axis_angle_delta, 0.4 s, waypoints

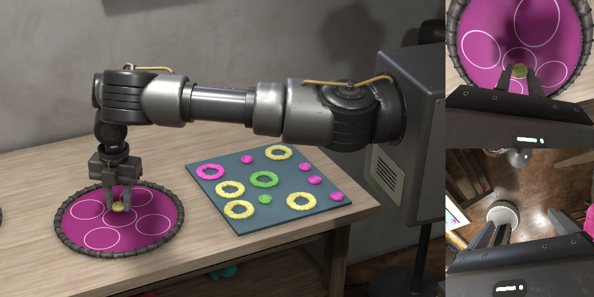R 448 -379 327, 0 0 -100, 0 -100 0, 110. L 452 613 41, 0 0 -100, -50 -87 0, 31. Camera -933 779 1010, 82 -25 -51, -29 -96 -1

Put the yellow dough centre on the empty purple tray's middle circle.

right position: 0.0 0.0 0.0; rotation: -0.22 0.03 -0.98 0.1
left position: 0.1 -0.1 -2.1; rotation: 0.40 -0.91 -0.14 0.1; gripper: 3.1
